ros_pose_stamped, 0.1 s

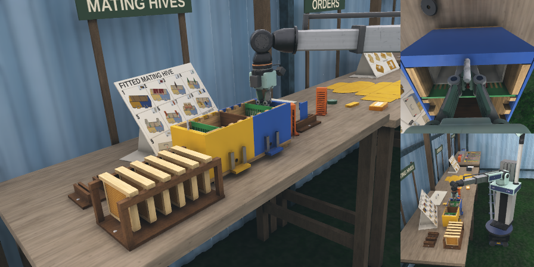R 782 -246 113, -1 0 -100, -48 88 0, 3. Camera 1206 748 408, -19 -93 -31, -97 23 -10
pose: {position: {x: 0.7824, y: -0.2465, z: 0.1133}, orientation: {x: 0.247, y: -0.969, z: 0.000, w: 0.003}}
gripper: {position: 0.0031}

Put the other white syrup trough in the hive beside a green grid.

pose: {position: {x: 0.7824, y: -0.2465, z: 0.1131}, orientation: {x: 0.243, y: -0.970, z: 0.000, w: 0.003}}
gripper: {position: 0.0150}
